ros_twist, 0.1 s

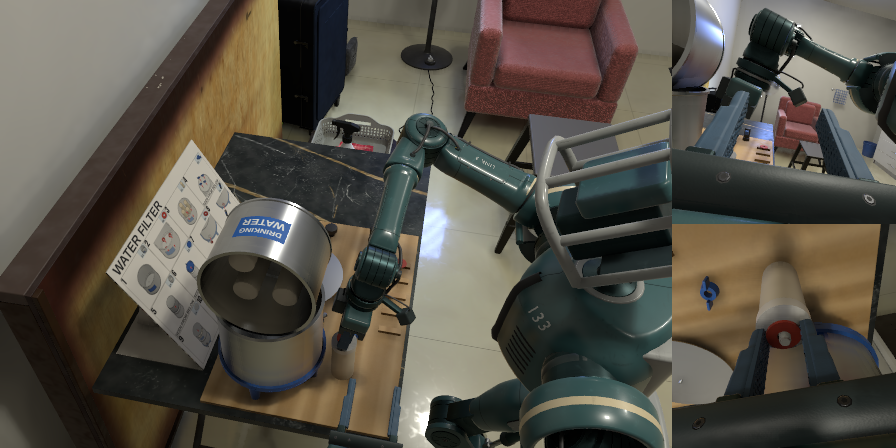R 424 -15 882, 21 0 -98, 0 100 0, 29. L 349 156 984, 1 -94 35, -100 -1 0, 61. Base. Camera 333 682 1836, 12 -72 -69, -98 -20 3

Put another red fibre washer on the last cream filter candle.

right_twist: {linear: {x: 0.003, y: -0.002, z: -0.004}, angular: {x: 0.00, y: 0.00, z: 0.00}}
right_gripper: {position: 0.062}
left_twist: {linear: {x: 0.000, y: 0.000, z: 0.000}, angular: {x: 0.00, y: 0.00, z: 0.00}}
left_gripper: {position: 0.061}
cmd_vel: {linear: {x: 0.000, y: 0.000}, angular: {z: 0.00}}
